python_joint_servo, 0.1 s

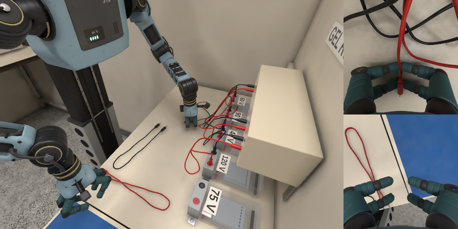R joints 27 92 -77 131 45 -48 165, 280 -343 87, 15 0 -99, -31 -95 -5, 23, tips 19 -20 109, 19 20 109, -19 20 109, -19 -20 109. L joints 8 30 -43 98 20 -80 154, 388 179 -7, 13 5 -99, 37 -93 0, 0, tips 19 5 109, 19 -7 109, -19 -11 107, -19 11 107. Torso joints 884. Base. Camera 591 -441 580, -36 69 -63, 89 45 -2
right.servo_j([0.480, 1.614, -1.348, 2.290, 0.785, -0.839, 2.881])
right.gripper.move(0.023)
right.move_thumb(0.019, -0.020, 0.109)
right.move_index(0.019, 0.020, 0.109)
right.move_middle(-0.019, 0.020, 0.109)
right.move_ring(-0.019, -0.020, 0.109)
left.servo_j([0.139, 0.520, -0.749, 1.710, 0.347, -1.393, 2.682])
left.gripper.move(0.000)
left.move_thumb(0.019, 0.005, 0.109)
left.move_index(0.019, -0.007, 0.109)
left.move_middle(-0.019, -0.011, 0.107)
left.move_ring(-0.019, 0.011, 0.107)
torso.move(0.884)
base.move(0.000, 0.000, 0.000)

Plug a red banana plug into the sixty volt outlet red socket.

right.servo_j([0.480, 1.614, -1.347, 2.290, 0.786, -0.840, 2.881])
right.gripper.move(0.024)
right.move_thumb(0.019, -0.021, 0.109)
left.servo_j([0.137, 0.520, -0.752, 1.705, 0.340, -1.385, 2.684])
left.move_thumb(0.019, -0.012, 0.091)
left.move_index(0.019, 0.017, 0.080)
left.move_middle(-0.019, 0.010, 0.084)
left.move_ring(-0.019, -0.011, 0.084)
